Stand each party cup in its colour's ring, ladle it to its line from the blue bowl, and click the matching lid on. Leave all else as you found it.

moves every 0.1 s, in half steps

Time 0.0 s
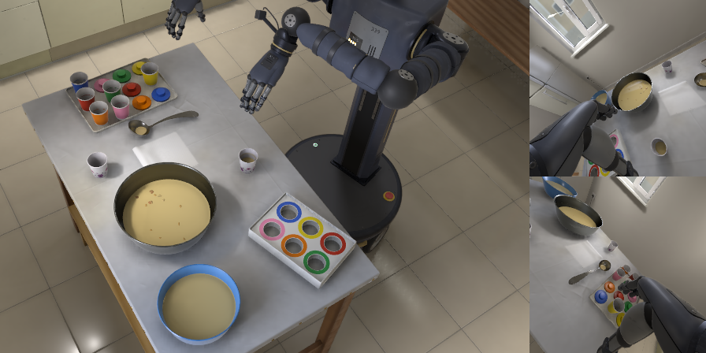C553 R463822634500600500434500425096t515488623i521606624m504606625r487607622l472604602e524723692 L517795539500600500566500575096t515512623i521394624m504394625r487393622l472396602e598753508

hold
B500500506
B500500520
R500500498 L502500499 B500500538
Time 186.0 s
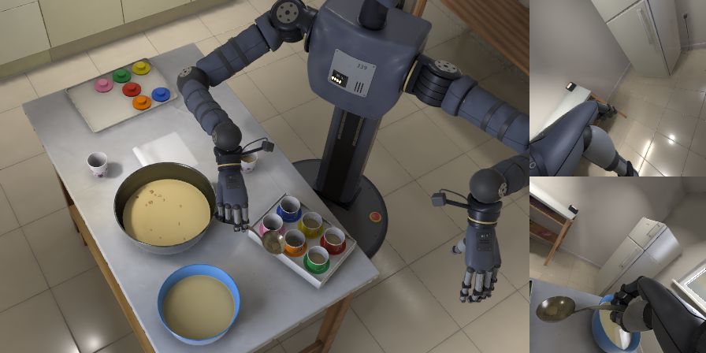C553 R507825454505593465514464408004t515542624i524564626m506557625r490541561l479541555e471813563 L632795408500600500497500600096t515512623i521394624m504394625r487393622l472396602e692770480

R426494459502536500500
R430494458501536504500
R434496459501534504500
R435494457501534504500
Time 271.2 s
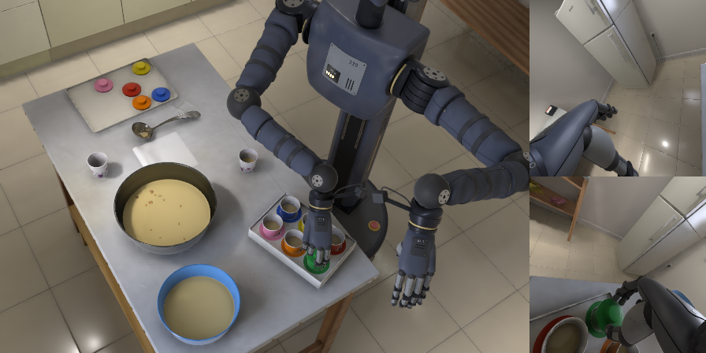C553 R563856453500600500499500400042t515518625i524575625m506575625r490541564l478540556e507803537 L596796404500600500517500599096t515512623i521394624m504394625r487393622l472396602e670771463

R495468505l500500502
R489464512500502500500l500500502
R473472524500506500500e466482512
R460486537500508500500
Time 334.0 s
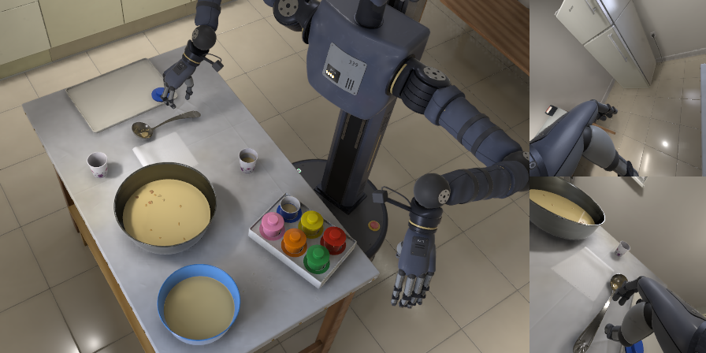C553 R457855587500600500420500440042t515519625i524575625m506575626r490540566l478539560e489765670 L596796404500600500517500599096t515512623i521394624m504394625r487393622l472396602e670770463

R443532581500512500500
R445532579500512500500
R447530573502512500500
R453526563502510500500
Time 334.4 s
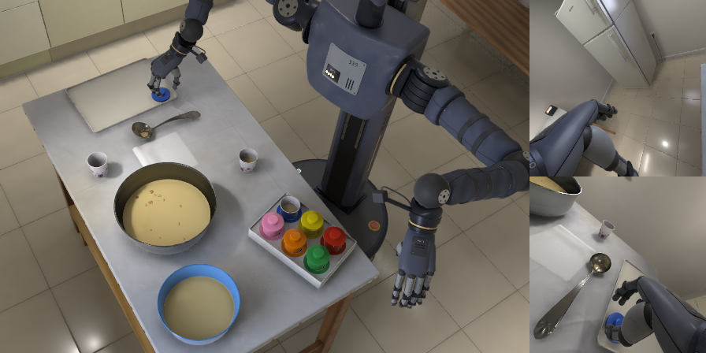C553 R444862604501600500415500448042t515519625i524575625m506575626r490540566l478539560e492761671 L596796404500600500517500599096t515512623i521394624m504394625r487393622l472396602e670770463

R466520547500508500500
R478512530
R490504514500502502500
R497502505
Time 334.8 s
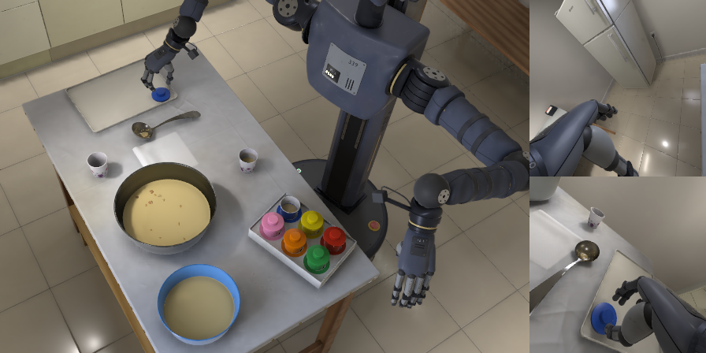C553 R439865612500600499413500451042t515519625i524575625m506575626r490540566l478539560e493761672 L596796404500600500517500599096t515512623i521394624m504394625r487393622l472396602e670770463

hold
hold
hold
R500508498
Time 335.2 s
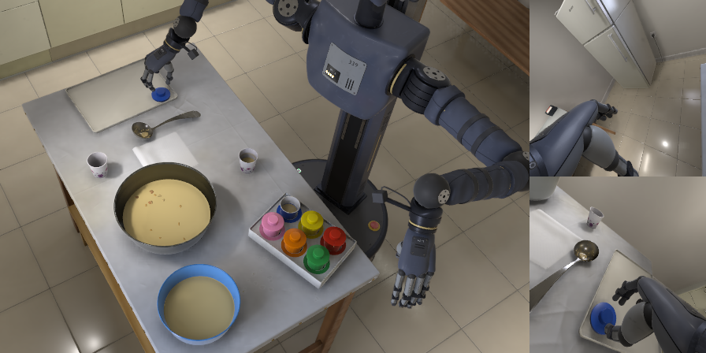C553 R439865612500600499413500451042t515519625i524575625m506575626r490540566l478539560e493761672 L596796404500600500517500599096t515512623i521394624m504394625r487393622l472396602e670770463

R500518498
R498526500
R498532501t500505500i499496500m500495500
R500528500t500506500i499495500m500494500
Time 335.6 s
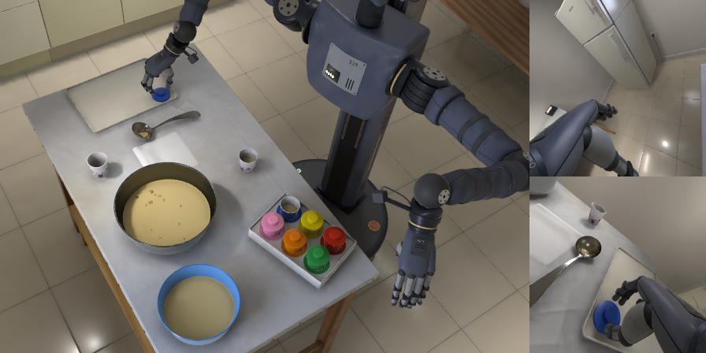C553 R439870612500600500413500451040t515520625i524574625m506575626r490540566l478539560e491765671 L596796404500600500517500599096t515512623i521394624m504394625r487393622l472396602e670770463

R500520500
Rt500505500i500495500m500494500
R500502500t500505500i500496500m500494500
Rt500505500i500496500m500494500
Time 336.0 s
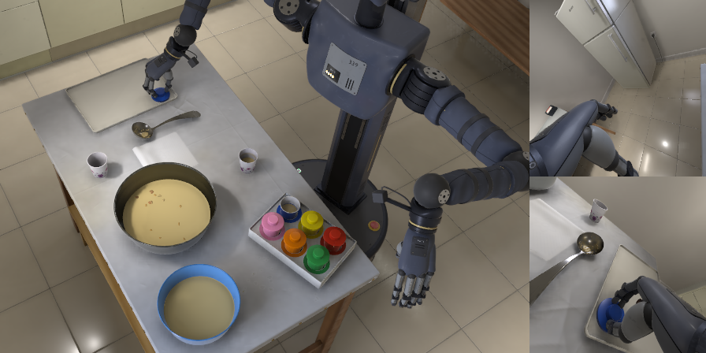C553 R439873612500600499413500451027t515526625i523568625m506567626r490540566l478539560e490767671 L596796404500600500517500599096t515512623i521394624m504394625r487393622l472396602e670770463

R500502500t500500499i500495500m500497499
Rm500500499
Ri500498500
R500498500t500508499m500497500r500500499
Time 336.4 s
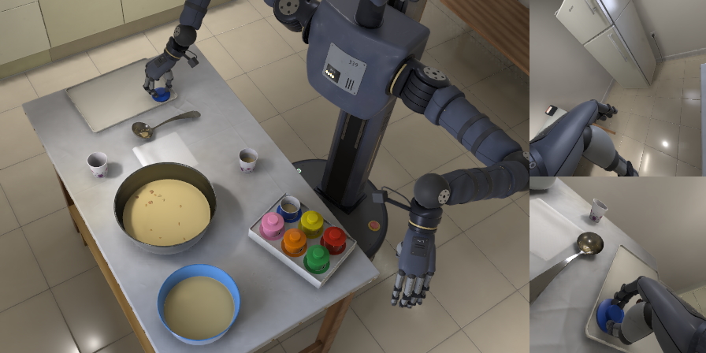C553 R439873612500600499413500451026t515524624i524565625m506566625r490540566l478539560e490767671 L596796404500600500517500599096t515512623i521394624m504394625r487393622l472396602e670770463

R500490500t500512498i500499499m500495499r500500497l501500497
R500478500
R505462497t500508498i499497499r500500497
R511448490500498500500m500495498r500500497l501500497
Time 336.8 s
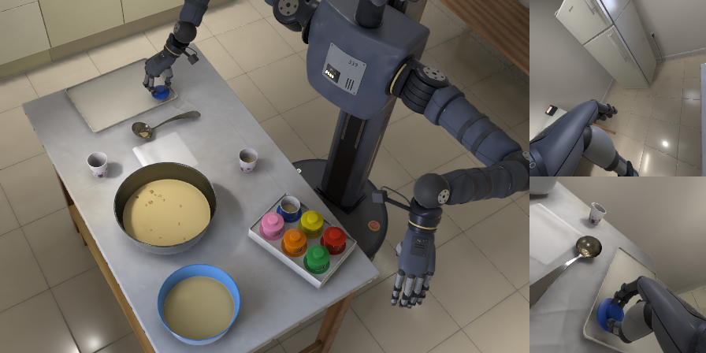C553 R439870612500600499413500451023t515528624i524566625m506566626r490540564l479539557e492764672 L596796404500600500517500599096t515512623i521394624m504394625r487393622l472396602e670770463

R522450477500494500500
R534456461500490500500r500500497
R548460448500488500500i500497499r499500497l500501498
R559458438500486498500
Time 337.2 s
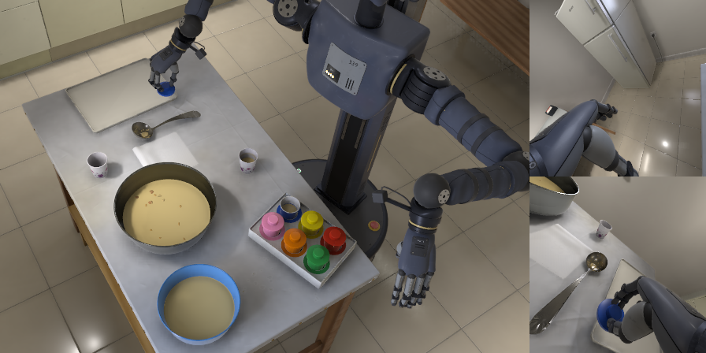C553 R445859605500600500415500447022t515528624i523565625m506565625r491540560l480539555e494758672 L596796404500600500517500599096t515512623i521394624m504394625r487393622l472396602e670770463

R562458433500484498500
R563458431500484500500r500501499l500501499
R561462429500484500500
R558470424500484500500
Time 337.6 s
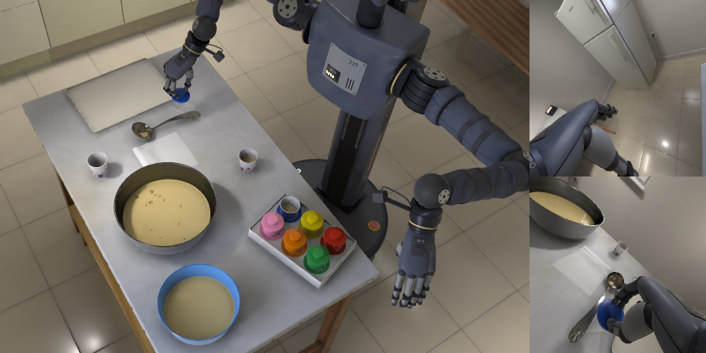C553 R460849588500600500423500436022t515528624i523565625m506565625r490541558l479541553e493758671 L596796404500600500517500599096t515512623i521394624m504394625r487393622l472396602e670770463

R553478419498482500500t501507499r500501499
R548486413498482500500
R545494410500484500500
R546500408500484500500
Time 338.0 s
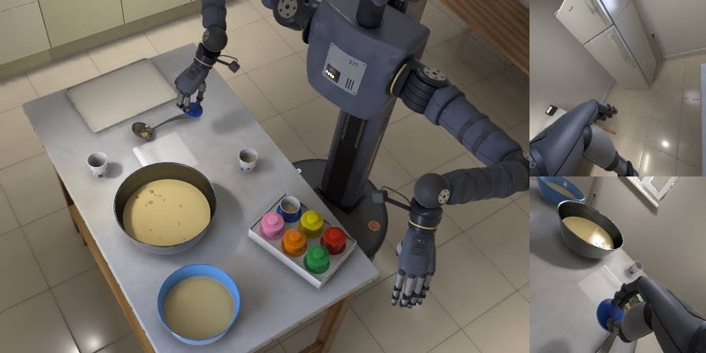C553 R470845571500600500431500427022t516528624i523565625m506565625r490542558l479541552e481772664 L596796404500600500517500599096t515512623i521394624m504394625r487393622l472396602e670770463

R551502412500482500500
R556502417500482500500
R563502421498482500500e462582412
R568502424498482500500e470576406
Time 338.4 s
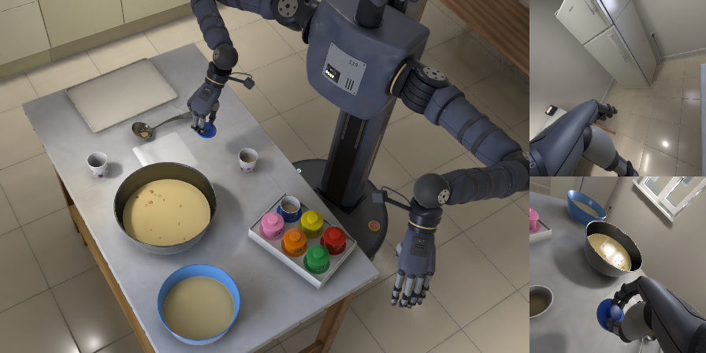C553 R483846549500600500443500418022t516528624i523565625m506565625r490542558l479541552e471793647 L596796404500600500517500599096t515512623i521394624m504394625r487393622l472396602e670770463

R572502427500482500500e478576398
R573502430500484500500e485572393
R573502430500484500500e494562391
R575502432500482500500e503554389
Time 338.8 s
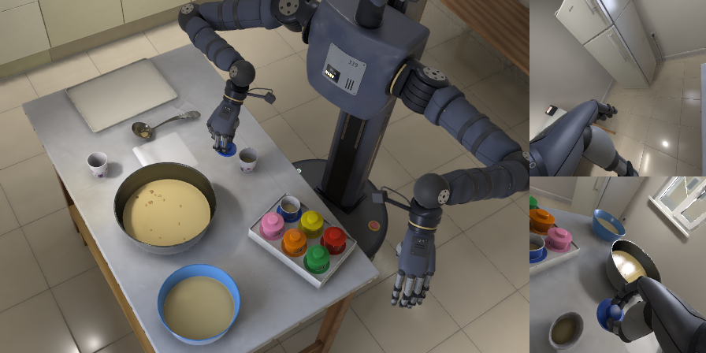C553 R499846533500600500454500411022t516528624i523565625m506565625r490542558l479541552e467808623 L596796404500600500517500599096t515512623i521394624m504394625r487393622l472396602e670770463

R579504433500482500500e511548391
R578504435500484500500e519540391
R578502435500484500500e524532395
R578502435498482500500t499506499m500495498e529526400
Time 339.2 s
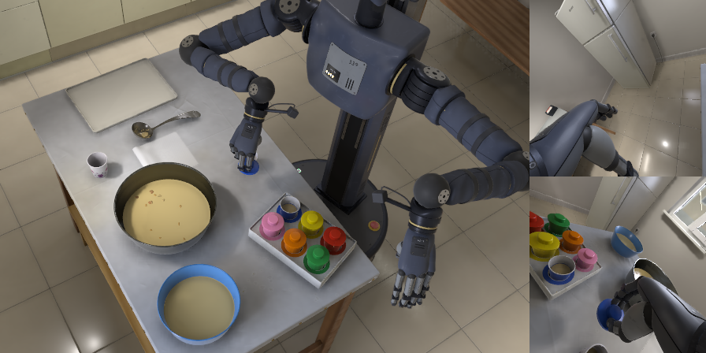C553 R516847518500600500466500406022t516528624i523565625m506565625r490542558l479541552e470818599 L596796404500600500517500599096t515512623i521394624m504394625r487393622l472396602e670770463

R580502437498482500500
R580502437500484500500
R580502437500484500500
R574502442500484500500
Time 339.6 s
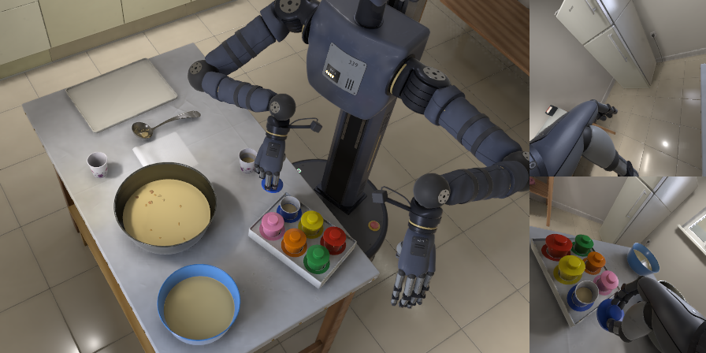C553 R533848503500600501479501402022t515528625i523565625m507564625r490542558l479541552e479822577 L596796404500600500517500599096t515512623i521394624m504394625r487393622l472396602e670770463

R562500451498486500500e536500439
R549500463498490500500e528496455
R528500478499494498500
R513500491
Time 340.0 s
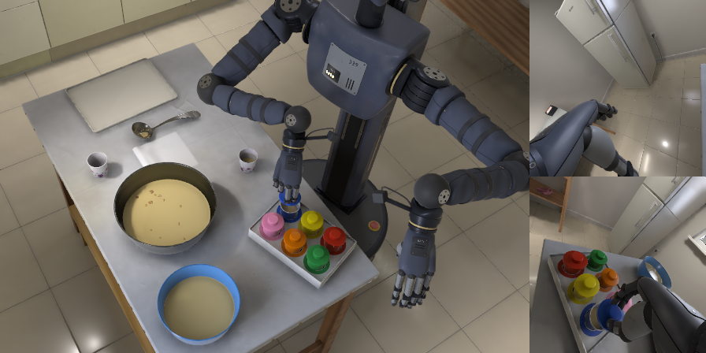C553 R544848494500600500487500401022t515528625i523565625m507564625r490542558l479541552e485822567 L596796404500600500517500599096t515512623i521394624m504394625r487393622l472396602e670770463

R505500497500498500500
hold
hold
hold
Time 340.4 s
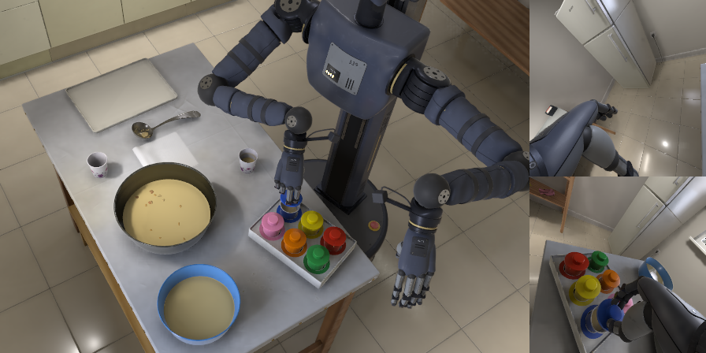C553 R545848494500600500488500401022t515528625i523565625m507564625r490542558l479541552e486822566 L596796404500600500517500599096t515512623i521394624m504394625r487393622l472396602e670770463

hold
hold
R500500502
Rt501507498i500499500m499495498
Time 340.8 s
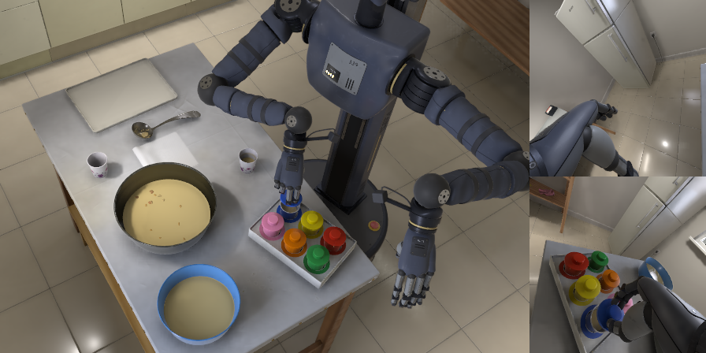C553 R545848494500600500488500401022t515528625i523565625m507564625r490542558l479541552e485822566 L596796404500600500517500599096t515512623i521394624m504394625r487393622l472396602e670770463

hold
hold
R500510500
R500522500
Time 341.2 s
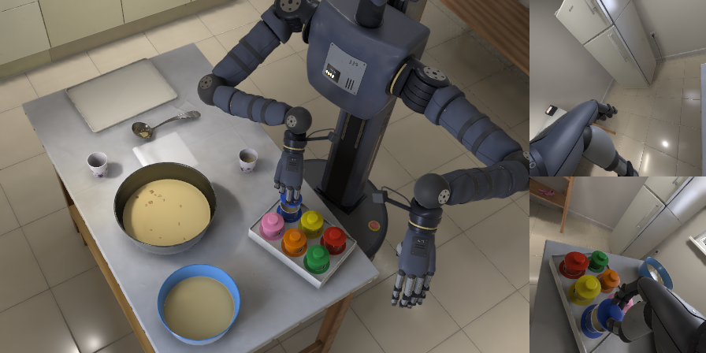C553 R545849494500600500488500401022t516528624i524565625m506564625r490542558l479541552e486822566 L596796404500600500517500599096t515512623i521394624m504394625r487393622l472396602e670770463

R500530500
R500534500
R500530500
R500522500
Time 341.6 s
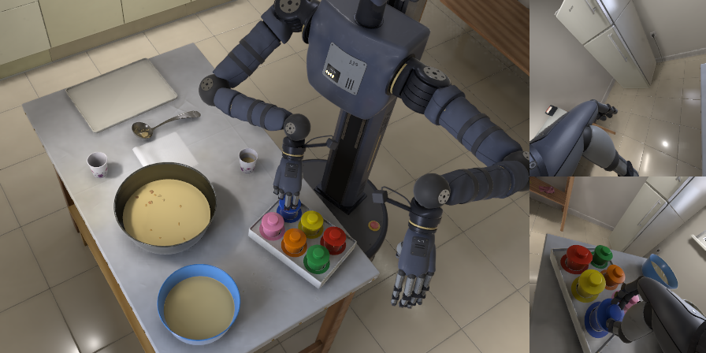C553 R545856494500600500488500401023t516527624i524565625m506564625r490542558l479541552e486825569 L596796404500600500517500599096t515512623i521394624m504394625r487393622l472396602e670770463

R500518500
R500522502
R500520502
R500524500
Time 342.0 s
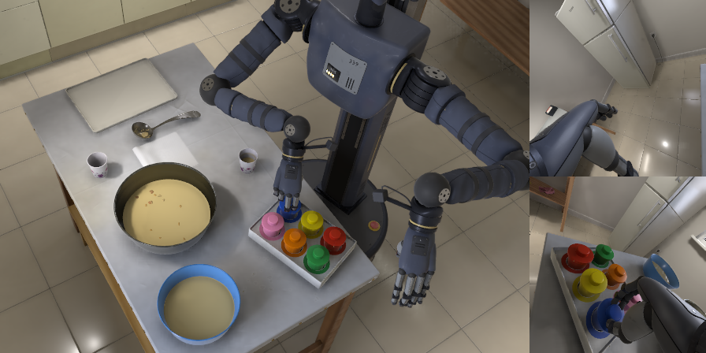C553 R545857494500600499488499401023t516527624i524565625m506564624r490542558l479541552e487826570 L596795405500600500517500599096t515512623i521394624m504394625r487393622l472396602e670770463

R498524500i500498500m500497500
R498522501
R498514501
R498504501
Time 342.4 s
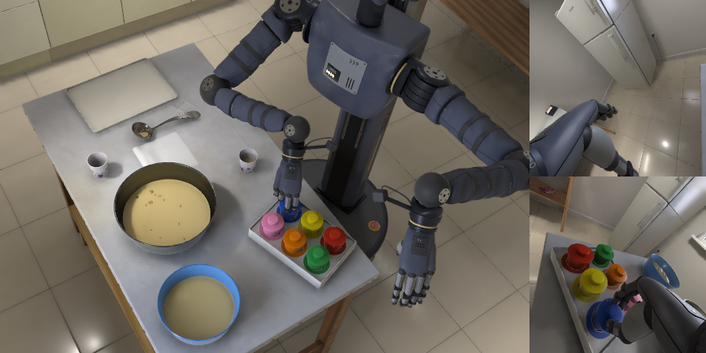C553 R545857494500600500488500401023t516527624i524565625m506564625r490542558l479541552e487826570 L596795405500600500517500599096t515512623i521394624m504394625r487393622l472396602e670770463

R498490501
R498476500
R498472500t499507499e495484488
R500482500t499506499r500500501e494486492
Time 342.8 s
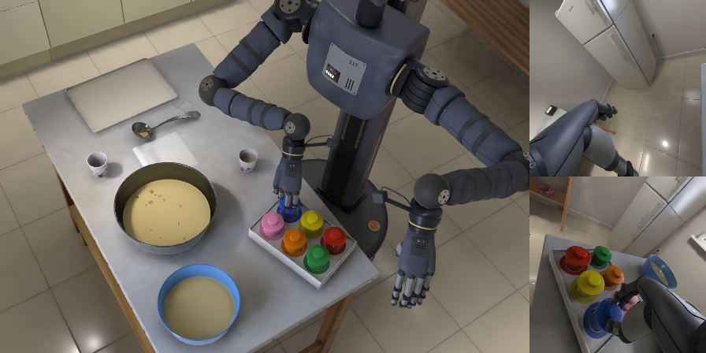C553 R544854494500600500488500401024t516527624i524566626m506565626r490542558l479541552e486824568 L596796404500600500517500599096t515512623i521394624m504394625r487393622l472396602e670770463

R500492500l500500501
hold
Rt500508498m500495498
Ri499497499
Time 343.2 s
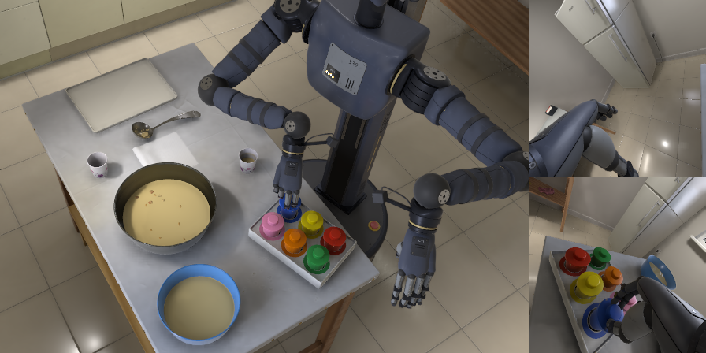C553 R544853494500600500488500401024t515527625i524566626m506565626r490542559l478541553e486823568 L596796404500600500517500599096t515512623i521394624m504394625r487393622l472396602e670770463

Rr500501499l500500499
hold
hold
R500506500
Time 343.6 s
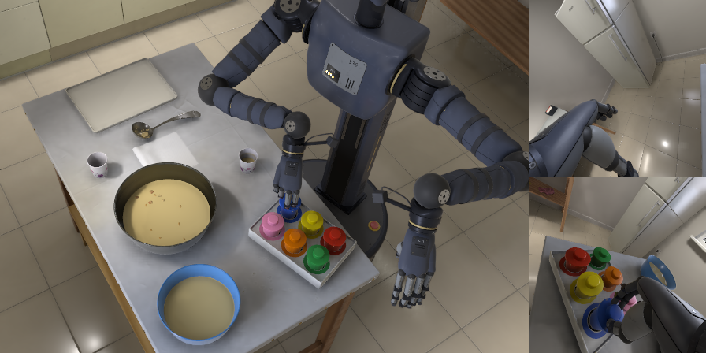C553 R544853494500600500488500401024t516527624i523566625m506565625r490543558l478541552e486823568 L596796404500600500517500599096t515512623i521394624m504394625r487393622l472396602e670770463

R502514500
R501518502
R501518502t500506499m500496499
R500514502t500502500i500499500m500499500
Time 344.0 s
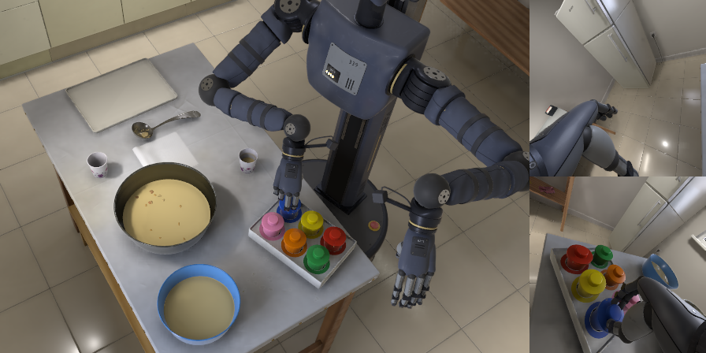C553 R545856494500600500488500401024t516527624i523566625m506565625r490543558l478541552e486825569 L596796404500600500517500599096t515512623i521394624m504394625r487393622l472396602e670770463

R500508502t500499500i500501500m500501500
R500500500t500498500i500503500m500502500
Rt500497500i500504500m500504500
R498498500t500496500i500505500m500505500
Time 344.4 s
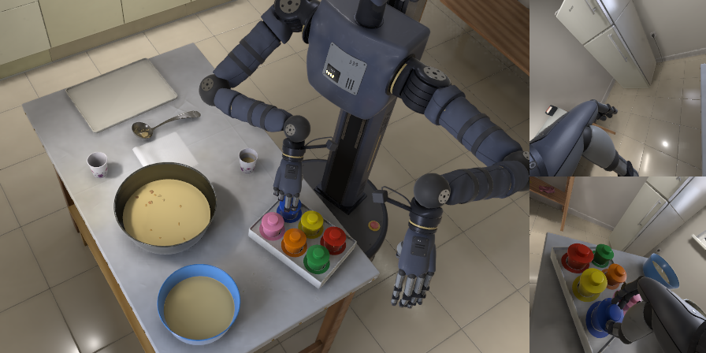C553 R545857494500600500488500401027t516525625i524567625m506567626r490543558l478541552e486825569 L596796404500600500517500599096t515512623i521394624m504394625r487393622l472396602e670770463

Rt500494500i500506500m500508500r500498503l501499502
Ri500505500r500498504l501498503
Rr500500504l500499505
Rr500500504
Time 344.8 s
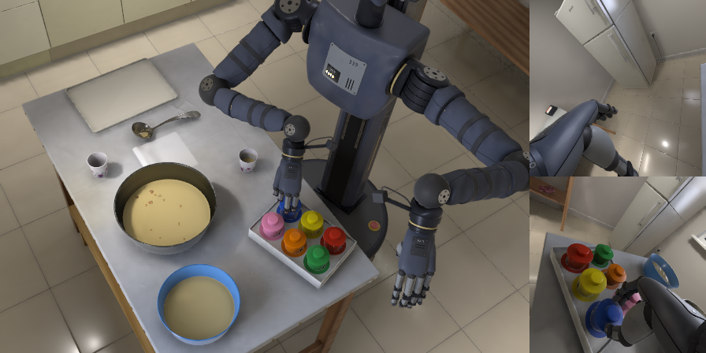C553 R545857494500600500488500401041t515519625i524574625m506575626r490541561l479539555e486825569 L596796404500600500517500599096t515512623i521394624m504394625r487393622l472396602e670770463

R500496500l500500503
R500488500
R502472500r500500502l501500502
R501454502
